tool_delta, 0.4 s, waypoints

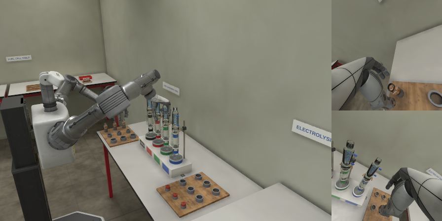R -31 519 1289, 0 100 0, 95 0 31, 32, tips 13 17 134, 17 84 136, 7 47 80, -11 43 71. L -386 814 2042, 0 100 0, -45 0 -89, 63, tips 12 -11 134, 26 -90 135, 7 -90 135, -11 -44 71. Base. Camera 924, -1 35 94, 100 2 0

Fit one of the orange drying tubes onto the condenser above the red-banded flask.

R500500500500500500501t500500500m500500500r500500500 L501501505500500500496t501496500i500503500m500502500r500500500 B500500500
